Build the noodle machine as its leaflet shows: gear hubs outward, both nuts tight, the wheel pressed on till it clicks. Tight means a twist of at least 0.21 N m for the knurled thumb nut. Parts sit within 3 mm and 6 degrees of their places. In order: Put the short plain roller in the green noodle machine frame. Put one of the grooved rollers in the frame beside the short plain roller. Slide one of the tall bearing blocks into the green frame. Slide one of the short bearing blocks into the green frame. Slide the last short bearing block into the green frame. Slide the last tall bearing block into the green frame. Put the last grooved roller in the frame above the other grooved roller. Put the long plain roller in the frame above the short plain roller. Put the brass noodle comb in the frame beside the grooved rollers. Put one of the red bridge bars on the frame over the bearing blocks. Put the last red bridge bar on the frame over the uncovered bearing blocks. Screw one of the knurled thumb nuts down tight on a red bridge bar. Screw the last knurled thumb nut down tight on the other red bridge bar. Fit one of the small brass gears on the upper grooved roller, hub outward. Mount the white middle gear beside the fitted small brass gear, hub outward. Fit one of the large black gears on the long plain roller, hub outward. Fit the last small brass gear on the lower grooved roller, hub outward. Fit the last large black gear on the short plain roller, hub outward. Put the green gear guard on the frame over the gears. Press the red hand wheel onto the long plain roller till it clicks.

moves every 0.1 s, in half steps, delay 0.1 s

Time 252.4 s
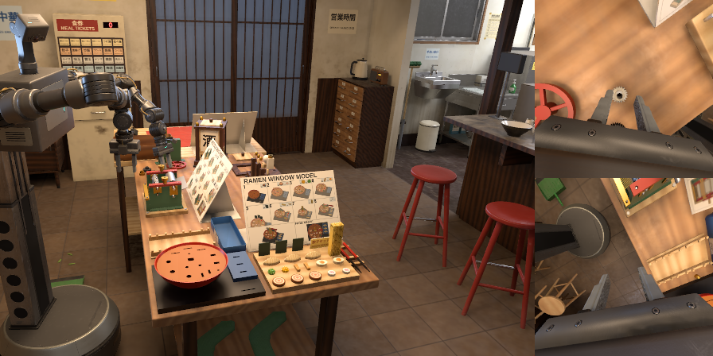C522 R364666659499600501600501505049e366572603 L371720807524596484450498413037e310612833

L499510498503500501500
hold
hold
hold
hold
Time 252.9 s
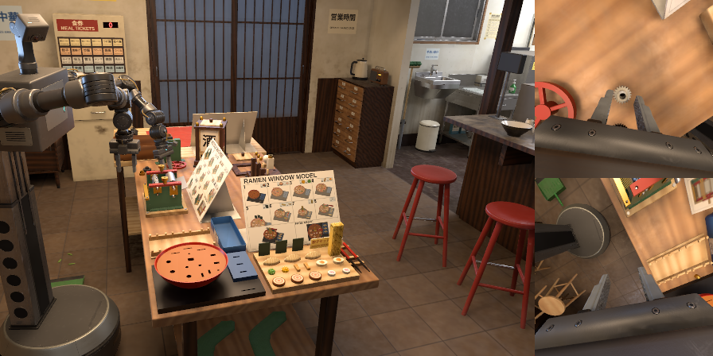C522 R364666659499600501600501505049e366572603 L371723807523597487451500413037e312614832

hold
L502514499
L502528499
L502536499
L502530499
L500520500
